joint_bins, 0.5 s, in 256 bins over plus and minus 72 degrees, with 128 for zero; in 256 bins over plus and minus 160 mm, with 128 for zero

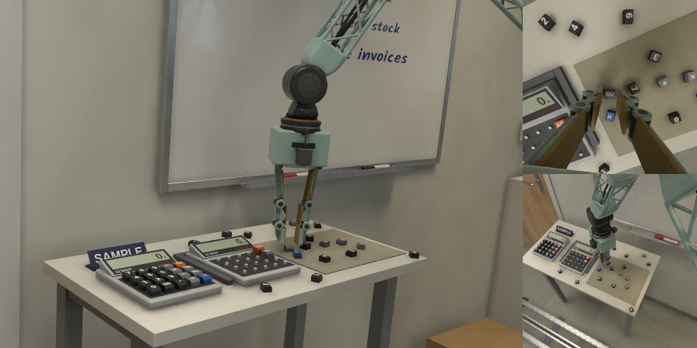R joints 32 50 99 0 31 89, 716 -427 844, 0 0 -100, -85 52 0, 28. Torso joints 152. Base. Camera 1763 560 1248, -68 -71 -19, -73 68 8

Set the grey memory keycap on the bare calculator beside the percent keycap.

128 129 128 128 127 128 40 128 128 128 128
